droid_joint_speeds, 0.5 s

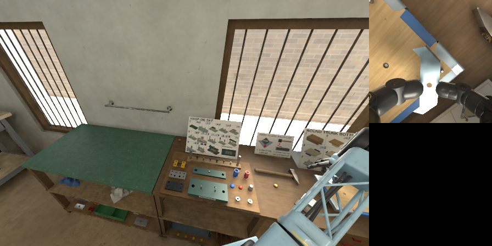R joints 72 58 6 60 -6 63 -85, 368 -812 114, -1 1 -100, 95 32 0, 17, tips 0 -22 158, 30 105 172, 0 18 159, -30 101 173. Torso joints 479. Base. Head -12 33. Camera 27 184 870, 82 -17 -55, -21 -98 0

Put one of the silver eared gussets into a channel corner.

[0.01, 0.09, 0.01, -0.12, -0.01, 0.03, -0.07, 0.99, 0.000, 0.000, 0.000, 0.000, 0.000, 0.000, 0.000, 0.000, 0.000, 0.000, 0.000, 0.000, 0.000, 0.000, 0.000, 0.000, 0.00, 0.00]
